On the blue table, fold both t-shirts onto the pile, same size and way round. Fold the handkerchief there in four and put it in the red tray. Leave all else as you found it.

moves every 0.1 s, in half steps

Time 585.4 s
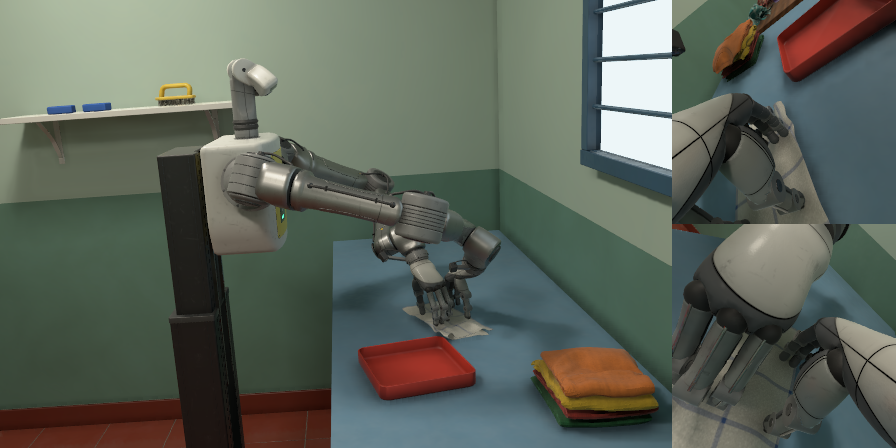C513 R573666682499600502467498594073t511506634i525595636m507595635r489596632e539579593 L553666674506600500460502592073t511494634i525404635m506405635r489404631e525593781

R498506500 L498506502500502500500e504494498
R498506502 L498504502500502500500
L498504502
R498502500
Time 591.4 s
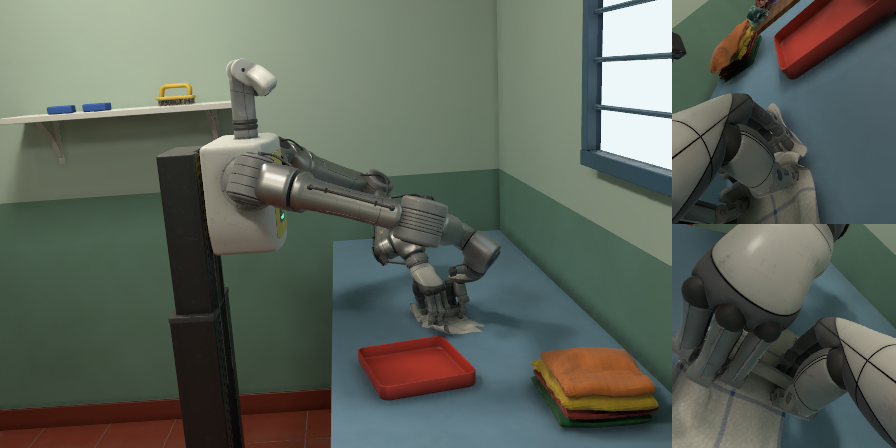C513 R573668682500600502468498595015t516537633i524567634m506569635r489567631e539581595 L553668674506600499462503592021t516467634i525428636m506430635r489432631e524594781

Rt500505499i500498500m500498500r500498500 Lt501491498i500505498m500501499
Rt500504499m500498500 Lt500492498i500505499m500502500r500502500
Rt500503500i500498500m500498500r500498500 Lt500494499m500502500
R498500498t499503500i500498500m500498500 L498500500t500497499
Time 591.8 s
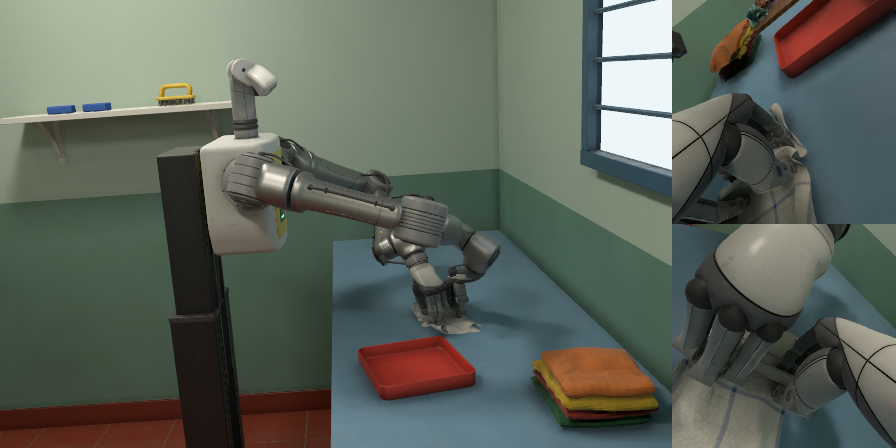C513 R573668682499600502468498595009t517541632i524565634m506567634r489565632e539581594 L553668675506600500462503592011t517459632i525432635m506432635r489434631e524594781

R498498498t499502500m500498500r500498500 Lt499497500i499503500m500501500r500501500
Rt500503499i500497499m500497499r500498500 L496500500t500497499i499503499m500502499r500502500
R498498500t500503499r500497500 Lt499497499
R498496500t500503499 L498498500t500497499i500503499m500502500r500502500
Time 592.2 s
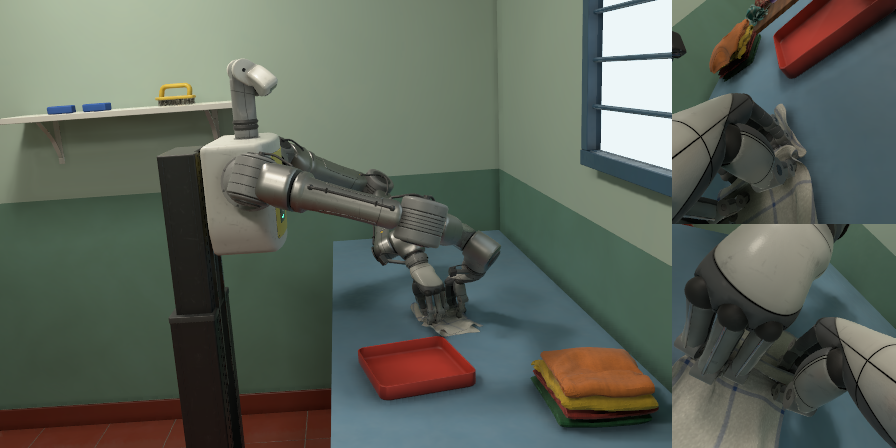C513 R573668682499600502468498595006t517542632i524563634m506565634r489562632e539581594 L552668675506600500462502592007t517457632i524435634m506433634r489436631e524594781

Rt499502499m500498500 Lt499497499
R498496498t499502499 L498498500t499498499
Rt499502500 Lt499498500
Rt499501500i500499500 L498498500t499498500
Rt499501500 Lt499498500
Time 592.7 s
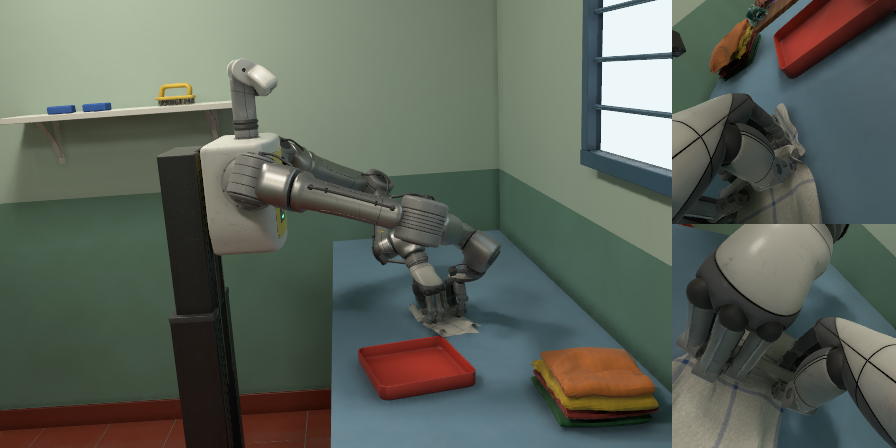C513 R573668682499600502468498595003t518544632i525562634m506564634r489561632e539581594 L552668675506600500462502592005t518456632i524436634m506434635r489437631e525594781

Rt499502500i500498500m500499500r499499500 Lt499498499i500502500m500501500r500501500
Rt499502500 L498498498t499498499m500502500
Rt499502500 Lt499498499
R498498500t499503499i500497500m500498500r500499500 Lt499497500r500501500
Rt500503499 Lt500497500
R498496500t500504498i499496499m500497499r500498500 L498498500t500496499i500502499m500502499r500501500
R498492500t500505498m500497499 L498492500t500495498i500503499r500502500
R498486500t500505498 L498486500t500495498i500504499m500503499
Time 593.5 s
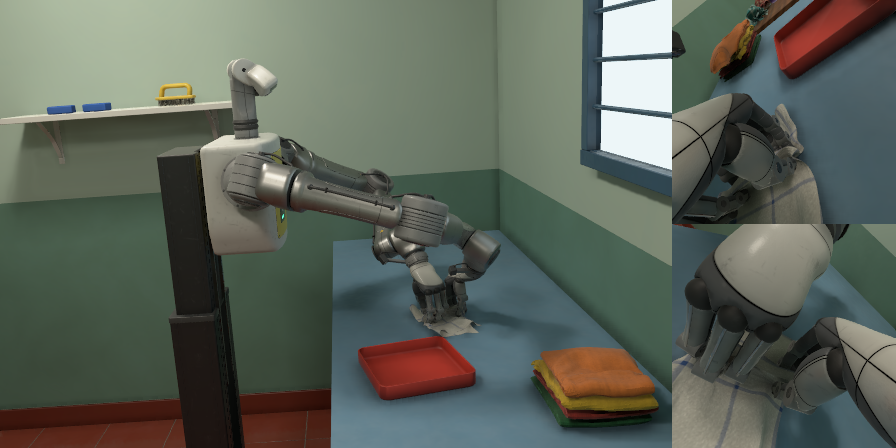C513 R573667682499600502468498595001t518544632i524561634m507562634r488559632e539581594 L552667675506600500462502592003t518455632i524437634m506435635r489438632e525593781

R498480500500502500500t500505499 L496480500t500495499
R496474500t500505499 L496476498t500496499
R498470500t500505499 L496472498500502500500t500495498
R498468498t500505498i500496499 L498470498t500495498r500501500
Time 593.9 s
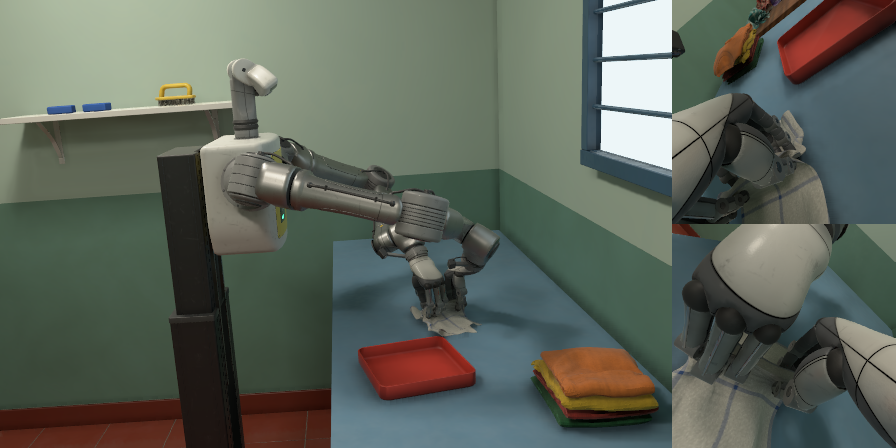C513 R573662682499600502468498595001t518545633i524561634m507562635r488558631e539578592 L552663675506600500462502592002t518455633i525438634m506436634r489439632e526590782

R498468498t500505498m500497499r500499500 L498468500t500495498
R498468500498500500500t500505498e504478500 L498468500t500495498
R498466500t500505498e504476500 L498468500t500495498
R498466500t500506498e502480498 L496466498t500495498
